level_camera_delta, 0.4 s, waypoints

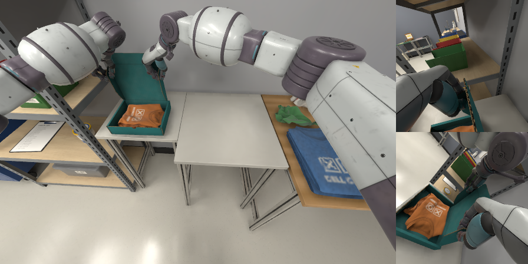R -185 347 671, 4 95 30, -98 -2 20, 0, tips 22 50 151, 29 67 153, 6 71 153. L -434 351 688, -2 95 31, 100 -1 8, 0, tips 23 -51 151, 29 -69 153, 6 -71 154. Base. Head 0 48. Camera 585, 0 74 67, 100 0 0

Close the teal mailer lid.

R499515468521500499500t502518493i500489496m500495498 L499514469521500499500t502481492i500514495m500508497 B500500500
